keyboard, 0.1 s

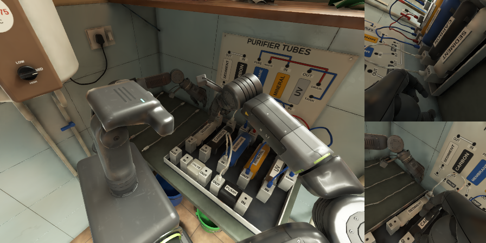R 107 379 473, -28 95 12, 30 -3 95, 30, tips 15 24 124, 24 69 126, 7 69 125, -10 40 66, -21 39 60. L 105 541 788, 28 90 33, -83 6 56, 14, tips 15 -26 124, 15 -67 125, 6 -43 74, -10 -40 66, -22 -39 60. Base. Camera 1569, 0 65 76, 100 0 0

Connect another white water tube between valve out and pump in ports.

R> a6 f20 w10 e1 j1 x1 L> a3 f10 w17 i3 e1 l2
